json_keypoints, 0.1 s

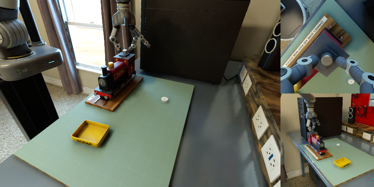R 444 357 222, 0 0 -100, 67 75 0, 35, tips 0 -30 176, 30 124 157, 0 28 178, -30 125 157. Base. Camera 938 -273 456, -44 71 -55, 84 54 2
{"arm": {"points": [444.1, 356.7, 342.0, 425.6, 336.2, 222.0, 462.1, 377.2, 221.9], "thumb": [0.0, -30.4, 176.1], "index": [30.3, 124.2, 157.0], "middle": [0.0, 27.8, 178.2], "ring": [-30.3, 124.6, 157.1]}, "base": [0.0, 0.0, 0.000]}

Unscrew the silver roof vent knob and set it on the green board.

{"arm": {"points": [444.4, 357.3, 341.6, 419.2, 346.1, 221.7, 469.4, 367.7, 221.6], "thumb": [0.0, -30.6, 176.1], "index": [30.3, 124.0, 157.2], "middle": [0.0, 27.9, 178.1], "ring": [-30.3, 124.2, 157.6]}, "base": [0.1, 0.0, 0.000]}
